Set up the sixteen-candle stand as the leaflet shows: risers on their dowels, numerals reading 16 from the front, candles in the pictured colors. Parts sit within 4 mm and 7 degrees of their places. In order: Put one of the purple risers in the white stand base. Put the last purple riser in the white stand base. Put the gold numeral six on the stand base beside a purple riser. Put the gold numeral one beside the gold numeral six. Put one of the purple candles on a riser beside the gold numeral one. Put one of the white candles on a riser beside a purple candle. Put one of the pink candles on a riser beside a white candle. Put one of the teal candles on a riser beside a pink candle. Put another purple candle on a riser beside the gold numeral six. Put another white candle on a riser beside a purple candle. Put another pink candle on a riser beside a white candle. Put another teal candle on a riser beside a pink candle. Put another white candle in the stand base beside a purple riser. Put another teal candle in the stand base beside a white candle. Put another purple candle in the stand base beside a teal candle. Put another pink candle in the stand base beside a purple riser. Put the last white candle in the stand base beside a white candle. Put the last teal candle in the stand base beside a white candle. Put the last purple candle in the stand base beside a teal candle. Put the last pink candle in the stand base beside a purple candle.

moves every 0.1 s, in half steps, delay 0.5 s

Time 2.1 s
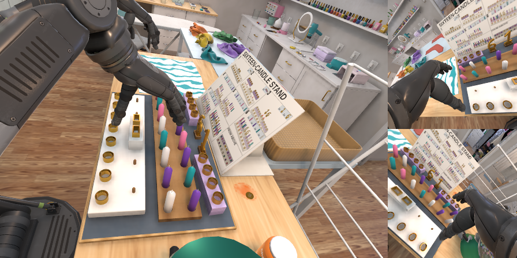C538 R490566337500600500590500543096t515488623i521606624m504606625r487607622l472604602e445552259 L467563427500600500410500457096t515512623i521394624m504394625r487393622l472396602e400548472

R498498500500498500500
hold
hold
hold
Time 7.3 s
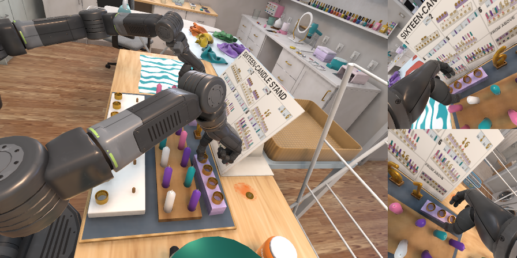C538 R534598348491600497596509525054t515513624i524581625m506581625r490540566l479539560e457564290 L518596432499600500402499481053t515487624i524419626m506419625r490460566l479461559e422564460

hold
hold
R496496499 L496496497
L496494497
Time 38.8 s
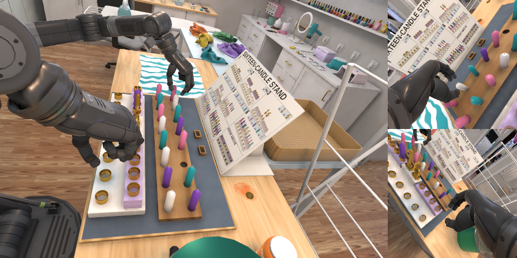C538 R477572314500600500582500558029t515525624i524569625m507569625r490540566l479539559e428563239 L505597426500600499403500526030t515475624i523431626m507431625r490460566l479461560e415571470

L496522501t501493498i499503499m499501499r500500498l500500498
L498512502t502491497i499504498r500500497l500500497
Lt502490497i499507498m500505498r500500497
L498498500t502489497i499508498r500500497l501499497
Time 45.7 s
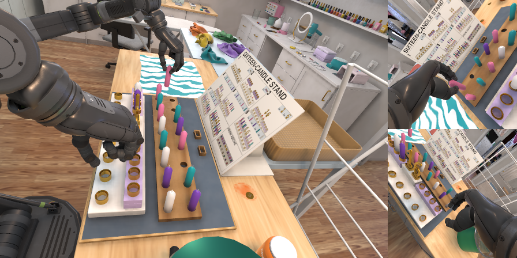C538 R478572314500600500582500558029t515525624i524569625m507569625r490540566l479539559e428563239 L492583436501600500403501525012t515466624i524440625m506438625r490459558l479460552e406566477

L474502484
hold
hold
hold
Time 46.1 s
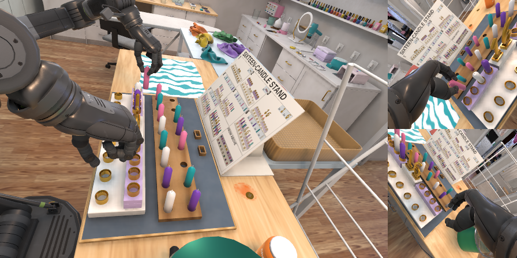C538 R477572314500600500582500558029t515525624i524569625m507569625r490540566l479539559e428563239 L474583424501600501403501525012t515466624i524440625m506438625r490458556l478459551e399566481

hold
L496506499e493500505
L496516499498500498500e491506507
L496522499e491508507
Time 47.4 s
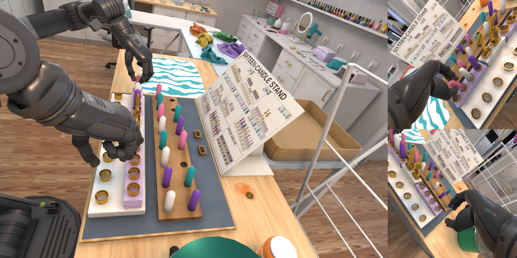C538 R478572314500600500582500558029t515525624i524569625m507569625r490540566l479539559e428563239 L469591420501600500403501525014t515467624i524439625m506437625r490457556l478458551e396568483

L520448503l501501504
L542450505
L563486509r500500502l501501503
L573530510500500502500r500500502
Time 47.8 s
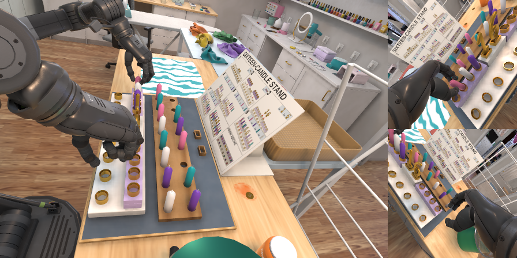C538 R478572314500600500582500558029t515525624i524569625m507569625r490540566l479539559e428563239 L469590421501600500403501525024t515472624i524434625m506432625r490458556l478459551e396568483

L569558512r500500502l500501503
L555562509r500500502e520522489
L532554505r500500502
L512538502l500499501
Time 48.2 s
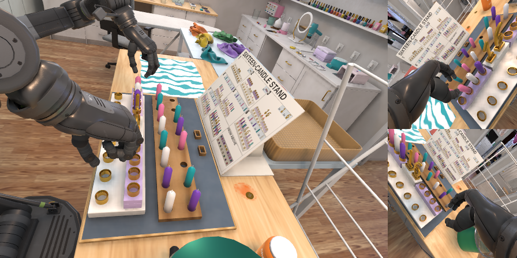C538 R477572314500600500582500558029t515525624i524569625m507569625r490540566l479539559e428563239 L475581421501600500403501525028t515475624i524431625m506431625r490460562l479460555e402565479

L500520502r500500501
L498506502
L498500500500500500500
hold
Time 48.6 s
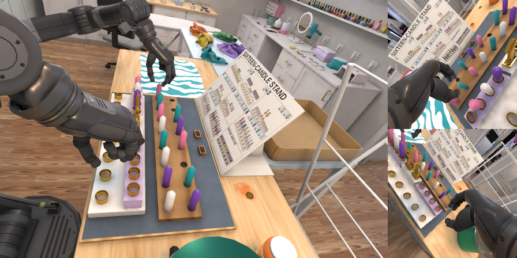C538 R478572314500600500582500558029t515525624i524569625m507569625r490540566l479539559e428563239 L488592423499600500403500526028t515475624i524431625m506431625r490460564l479462558e407569477

L498498500
hold
R500500502 L498500502t500498500i500501500m500502500
R510510512500502500500 L498516502t500493500i500507500m500507500
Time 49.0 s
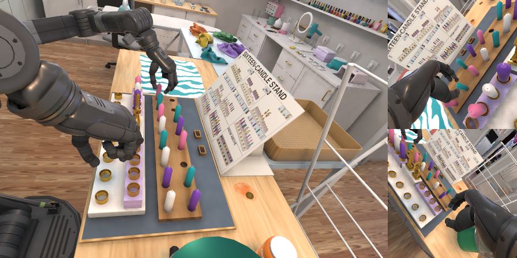C538 R477572314500600500582500558029t515525624i524569625m507569625r490540566l479539559e428563239 L490597424500600500403500525028t515475624i524431625m506431625r490460566l478461559e407571477

R526524525500506500500 L498534500t500489500i500511500m500511500
R544540542500510500500 L498542500t500495500i500506500m500504500
R558554552500512500500 L498536500t500496499i499501500m500501500r500500499l501500499
R565560558500512500500 L498524502t501494498i499501499m500502499r500500498l501500498
R567562560500512500500 L498510502t501491498i499503499r500500497l501500497
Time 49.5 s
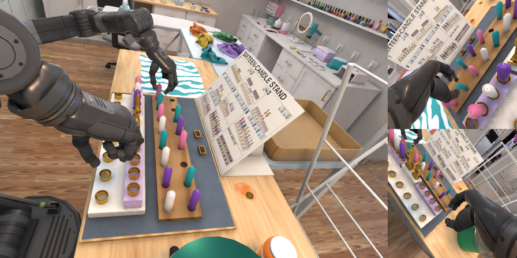C538 R478572314500600500582500558029t515525624i524569625m507569625r490540566l479539559e428563239 L490598424500600500403500526027t515474624i524432625m506432625r490460566l478461559e407572477

R565560560500512498500 Li499504499m500505499r500500497
R562556555500512498500 L496498499t501491498i499505499r500500497l500500498
R548544542500510498500 L498482500t501490497i499506498m500506498r500500497l500500498
R534530530500508498500e521502532 L496460501t501488496i499507498r500500497l500500498
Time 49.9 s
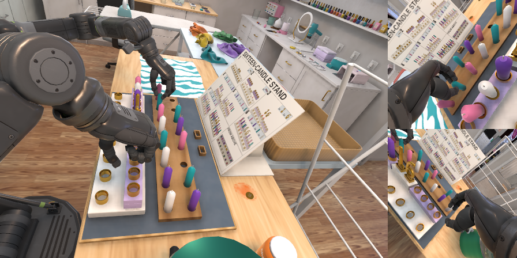C538 R486580321500600500585500553029t515525624i524569625m507569625r490540566l479539559e434564244 L490604423500600500403500526015t515468624i524439625m506438625r490460566l479461559e406574478

R516512515 L485432504t501486496m500507497r500500497l500499498
L468414509
L444418517i499509497m500504498r500499498l500499498
L429432525e455476527
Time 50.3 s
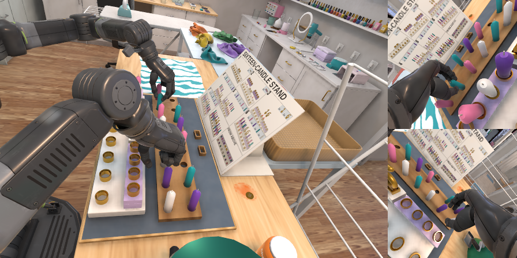C538 R500593333499600500589501545029t515525624i524569625m507569625r490540566l479539559e444568255 L490606424500600500403500526013t515467624i523439625m506439625r490460562l479461556e406575478

L420448529e444480531
L422462530t503488496i498511497m500501500r500499499l500499498
L442484521
L463506512
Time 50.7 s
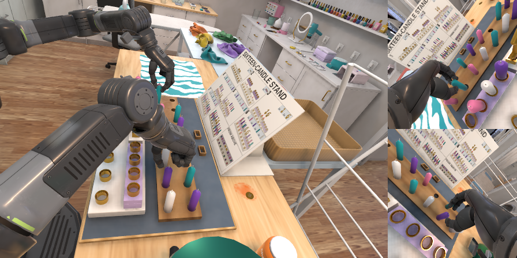C538 R505597337500600500591500542029t515525624i524569625m507569625r490540566l479539559e446568259 L486592425500600500403500526011t515465624i524437626m506443624r490460559l479460554e403569479

L485510504r499499499
hold
L498498498
hold
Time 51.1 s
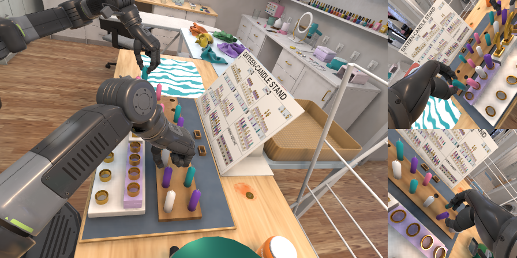C538 R505597338500600500591500542029t515525624i524569625m507569625r490540566l479539559e447568259 L470582431501600500403501525010t514465624i525437626m506443624r490459557l478459551e392567485

hold
Lt505488496i497512496r500499499
hold
R498498498 L500498498
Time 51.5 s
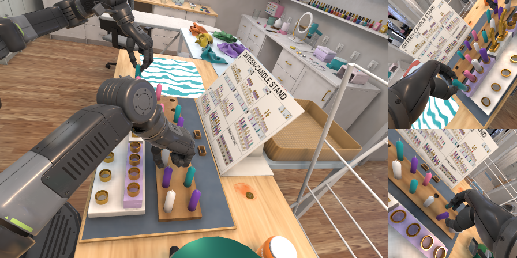C538 R505597338500600500591500542029t515525624i524569625m507569625r490540566l479539559e447568259 L468584432500600500403500525010t514465624i525437626m506443624r490458556l478458551e390568486

hold
R498498498
hold
Lm499500500
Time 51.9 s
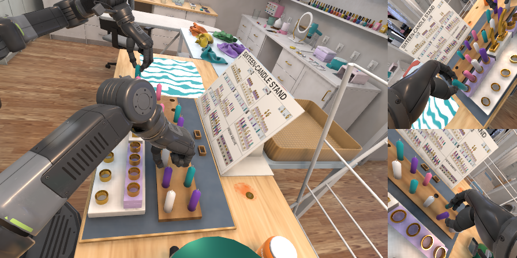C538 R505597338500600500591500542029t515525624i524569625m507569625r490540566l479539559e447568259 L467584432500600500403500526010t514465624i524437626m506443624r490457556l478458551e390568486

hold
R498508498t500505500i500495500m500494500 L496500499
R498526498t500511500i500490500m500489500 L495504503497500495500
R498538498t500511500i500489500m500489500 L495506505493500495500
R498540500t500504499i499498500m500498499 L495508505493500495500t503489497i499511496m501503499
R498530500t500499500i500499500m500499500 L497510504495500495500
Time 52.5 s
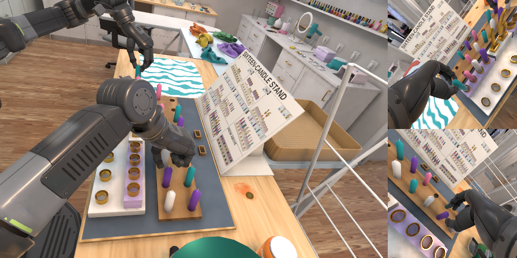C538 R505597337500600500591500542029t515525624i524569625m507569625r490540566l479539559e447568259 L468584432500600500403500526010t515465624i524437626m506443624r490457556l478458550e391568486

Rt501505498i499498499m500497499r500500499 L498518500
R500510498t501510498i499494499m500494499r500500497l500501498 L500522498t502494498i499506498m500500499
R498500500t501511497l501500497 L498522498t500499499i499499500m499499500
R496488499t501512497i499494498m499494498r500500497l501501497 L498516500t500500499i499498500m499498500
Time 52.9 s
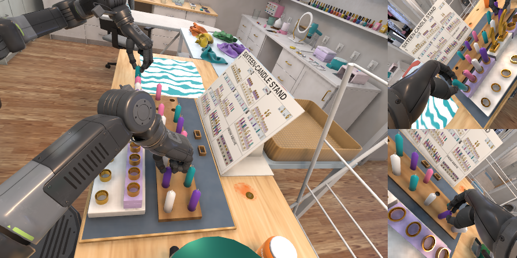C538 R505602337501600500591499542011t515533625i524560626m507559626r490540566l479539559e446570258 L467585432502600497403503525010t515465624i524437626m505443624r490457556l478458550e388569487

R496466499t501513496r500500497l501501498 L498506500t500501500i499498500m500498501
R491438507500498500500t501514496i499493498m499493497r500500497l500500498 L498498500t500502500i500498500m500497500
R475414518500494500500t501515496i499493498r500500497l500500498 Lt500503500i500498500m500496500
R454414533500490500500 L496484499t500507501i500495500m500491501r500501504l500501503
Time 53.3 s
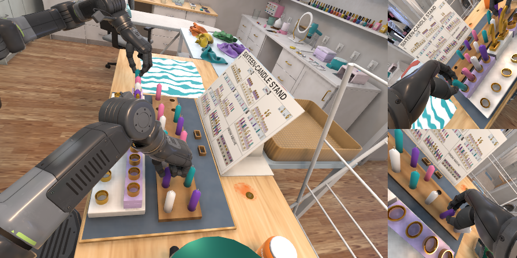C538 R505606337500600500591500542013t515532624i524561626m507560626r490540564l478539558e446572258 L467589433504600495403505525010t515466624i525437626m506444623r490457556l478458550e386571488

R431430549500486500500t502514495i499492497r500501497l500501498 L496470499t500507501i500497500
R419450559500484500500 L487452504m500494501r500502507l501502506
R414460563500482500500 L474438510502500500500m500497501l501501503
R429476551500484502500m500493497r500501498l500501498 L456436521504500503500r500500503l500500502
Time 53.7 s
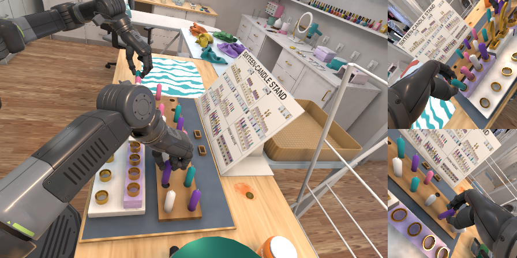C538 R504598338500600500590500543012t515533624i524560626m506559626r490540561l479540555e447570259 L467591433504600495403505525015t515468624i524434626m506441624r490457556l478458550e385572488

R450496534500490502500e504484515 L436446530503500505500r500500502l500500502
R475508516502496500500e501494506 L427462534505500505500r500500502
R489506504502498500500t501514496r499502499 L425472536i500501500r500500502
L436480530504502503500r500500502l500500502
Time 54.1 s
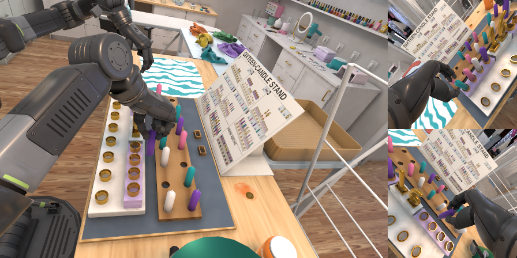C538 R488584350500600500585500553012t515533624i525560625m506559626r490541558l478541553e448561265 L465582434504600495403505525028t515475625i524431626m506432625r490459562l479460556e385569488

L452484522504502503500
L472490511504500503500l501500501
R500498498
hold
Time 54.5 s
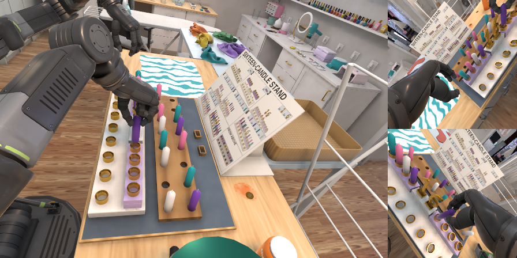C538 R481584355500600500582500557012t515533624i525560625m506559626r490542556l478542551e449559267 L453574440502600498403502525029t515475625i524431626m506432625r490459565l478460558e379567490

hold
hold
hold
hold
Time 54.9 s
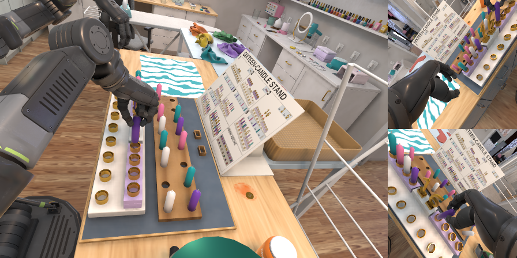C538 R481584355500600500582500557012t515533624i525560625m506559626r490543556l478542551e449559266 L444572445501600500403501526028t515475625i524432626m506432625r490459566l479460559e371568492

hold
L497496495
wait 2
L498498498
hold
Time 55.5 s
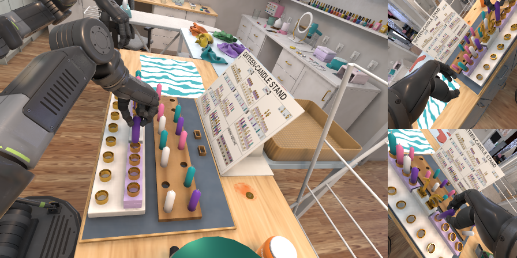C538 R481584355500600500582500558012t515533624i525560625m506559626r490543556l478542551e449559266 L444572445500600500403500526028t515475625i524432626m506432625r490459566l479460559e371568492

R498500498
R497506495499500496500
R495514495499500494500
R497520495
R498524498500500498500t501511497i498494498m500494498
R498524498t500504499i499498499m500498499
R498522498t500499500i500501500m500501500
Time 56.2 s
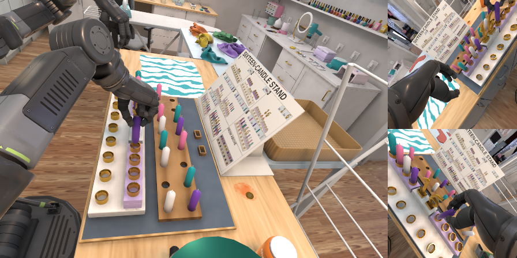C538 R481584355500600500582500558012t515533624i525560625m506559626r490543556l478542551e449559266 L444572444500600500403500526028t515475625i524432626m506432625r490459566l479460559e371568492

Rt500499500m500502500
R498500498t500498500i500502500m500502500
R496494497t500498500i500502500m500502500
R498492498t500495500i500506500m500507500r500499501l500499501
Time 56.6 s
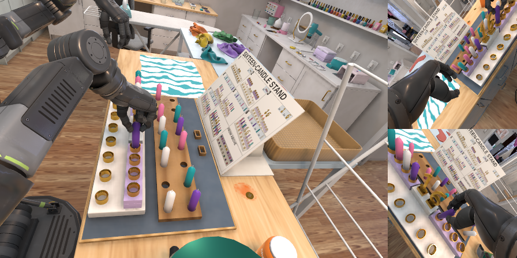C538 R481589355503600500582498557012t515533624i524560625m506559626r490543556l478542551e449561265 L444572444500600500403500526028t515475625i524432626m506432625r490459566l479460559e371568492

R503480492500502500500t500495500i500506500m500507500r500499502
R511468482500504500500r500498506l501498505
R530476456500512500500r500499504l501499504
R548494433500518500500r500499506
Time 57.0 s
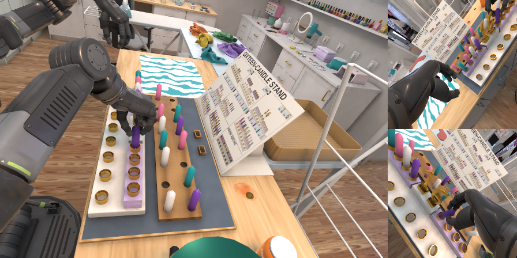C538 R481591355503600499582498557017t514530624i524563625m506562626r490543556l478542551e449563265 L444572444500600500403500526028t515475625i524432626m506432625r490459566l479460559e371568492

R561506417502522502500i499500500r500499505l501499503
R561510413502524502500
R561510413500524502500r500500502l500499502
R561512417500524502500t501500500m500500499r500500501l500500502
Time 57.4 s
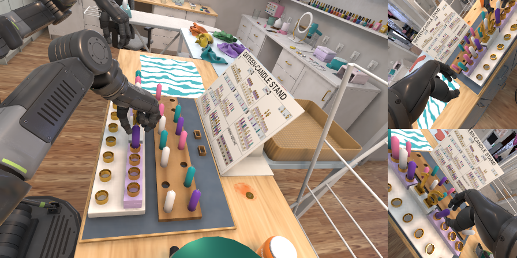C538 R483587353503600499583498556028t514525624i524568625m506569626r490541560l478540554e448562264 L444572445500600500403500526028t515475625i524432626m506432625r490459566l479460559e371568492

R557518424500522500500
R550526431500520500500
R530532454500512500500
R512532478500506500500
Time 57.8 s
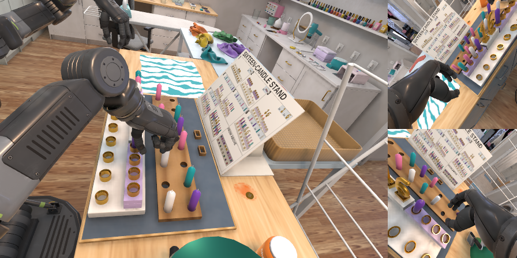C538 R496588336501600500591499541029t514525624i523569625m506569626r490540565l479539558e444564257 L444572444500600500403500526028t515475625i524432626m506432625r490459566l479460559e371568492

R501522494
hold
hold
hold
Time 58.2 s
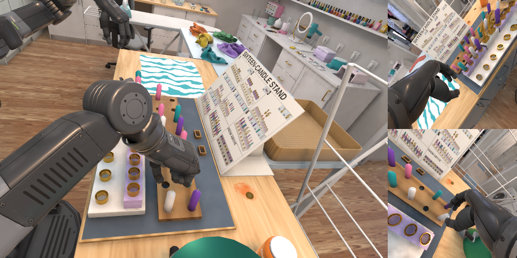C538 R507593321500600500596500527029t515525624i523569625m506569625r490540566l479539559e442567252 L444572444500600500403500526028t515475625i524432626m506432625r490459566l479460559e371568492

R500516500t500503500i500497500m500498500
R500534500t500508500i500492500m500492500
R498544498t500511500i500489500m500489500
R498538498t500503499i500498499m500499499
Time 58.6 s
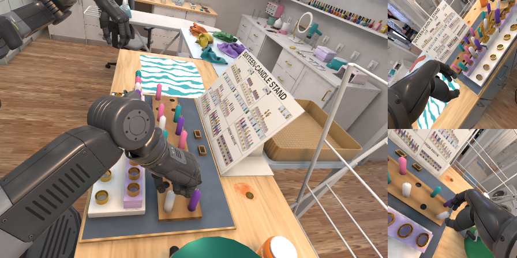C538 R508597320500600500597500526029t515525624i523569625m506569625r490540566l479539559e441570251 L444572444500600500403500526028t515475625i524432626m506432625r490459566l479460559e371568492

R498522500t500507498i500497499m500498499r500500498l500501498
Rt501513496i499495498m500497498r500500497l501500497
Rt501513496i499493498m500495498l501501497
R498496500i499493498m500495498r500500497l501501497
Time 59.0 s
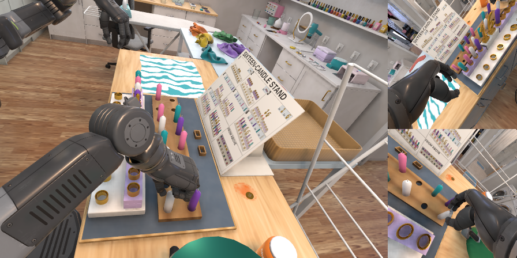C538 R508602320500600500597500526019t515530624i523564626m506564625r490540566l479539559e441571251 L444572444500600500403500526028t515475625i524432626m506432625r490459566l479460559e371568492

R498480500m500494498r500500497e500488500
R496458501t502511497i499492498l500500498e500478502 Le498496500
R487432508500496498500r500500497l500500498e503470509
R474414520500492498500e504462513
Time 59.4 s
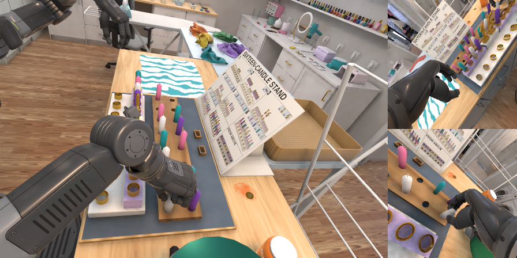C538 R508606320500600500597500526013t515534624i524562625m506562624r490540564l479539557e440573250 L444572444500600500403500526028t515475625i524432626m506432625r490459566l479460559e371568492

R460420536500484500500t502512496i498493498r500501497l500501498
R447432552500478500500
R435452562500474500500
R428468567500472500500r500501499l500501499
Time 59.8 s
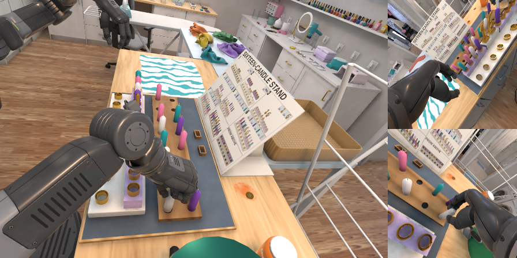C538 R508601320500600500596500526012t515534624i524561625m506561624r490540561l479540554e441571250 L444572444500600500403500526028t515475625i524432626m506432625r490459566l479460559e372568492

R428478565500472500500
R433484560500474500500
R452498543500482502500r500501499
R474512522502490502500
